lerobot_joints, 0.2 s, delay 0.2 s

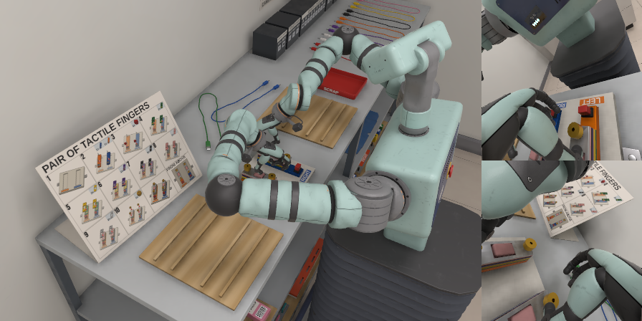R joints 100 53 -86 122 77 -74 96, 469 -33 942, 0 -1 -100, 89 46 0, 33, tips 13 8 94, 13 70 94, 5 36 63. L joints 91 52 -77 105 150 -84 -50, 390 56 937, 0 0 -100, 74 67 0, 37, tips 13 -5 98, 13 -73 97, 5 -37 62. Torso joints 209. Base. Camera 11 926 1847, 36 -64 -68, -87 -50 1
{"right_j1.pos": 99.9, "right_j2.pos": 52.9, "right_j3.pos": -86.0, "right_j4.pos": 121.9, "right_j5.pos": 76.7, "right_j6.pos": -74.0, "right_j7.pos": 95.7, "right_grip.pos": 41, "right_thumb_x.pos": 13.5, "right_thumb_y.pos": 7.7, "right_thumb_z.pos": 94.1, "right_index_x.pos": 13.2, "right_index_y.pos": 69.8, "right_index_z.pos": 94.0, "right_middle_x.pos": 4.9, "right_middle_y.pos": 36.5, "right_middle_z.pos": 62.5, "left_j1.pos": 91.0, "left_j2.pos": 51.7, "left_j3.pos": -76.9, "left_j4.pos": 104.8, "left_j5.pos": 150.5, "left_j6.pos": -83.9, "left_j7.pos": -49.8, "left_grip.pos": 46, "left_thumb_x.pos": 13.3, "left_thumb_y.pos": -4.8, "left_thumb_z.pos": 97.7, "left_index_x.pos": 13.0, "left_index_y.pos": -72.8, "left_index_z.pos": 96.7, "left_middle_x.pos": 5.2, "left_middle_y.pos": -36.7, "left_middle_z.pos": 62.5, "t1.pos": 209.5, "forward.pos": 0.0, "left.pos": 0.0, "turn_left.pos": 0.0}

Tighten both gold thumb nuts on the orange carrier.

{"right_j1.pos": 97.4, "right_j2.pos": 53.0, "right_j3.pos": -83.5, "right_j4.pos": 118.0, "right_j5.pos": 79.4, "right_j6.pos": -62.0, "right_j7.pos": 70.8, "right_grip.pos": 29, "right_thumb_x.pos": 13.4, "right_thumb_y.pos": 14.1, "right_thumb_z.pos": 90.7, "right_index_x.pos": 13.2, "right_index_y.pos": 63.5, "right_index_z.pos": 91.2, "right_middle_x.pos": 5.9, "right_middle_y.pos": 36.4, "right_middle_z.pos": 62.5, "left_j1.pos": 89.4, "left_j2.pos": 56.2, "left_j3.pos": -77.3, "left_j4.pos": 110.5, "left_j5.pos": 141.0, "left_j6.pos": -71.0, "left_j7.pos": -39.5, "left_grip.pos": 32, "left_thumb_x.pos": 13.1, "left_thumb_y.pos": -12.3, "left_thumb_z.pos": 90.9, "left_index_x.pos": 13.3, "left_index_y.pos": -63.3, "left_index_z.pos": 90.8, "left_middle_x.pos": 5.2, "left_middle_y.pos": -36.7, "left_middle_z.pos": 61.9, "t1.pos": 209.5, "forward.pos": 0.0, "left.pos": 0.2, "turn_left.pos": 0.0}
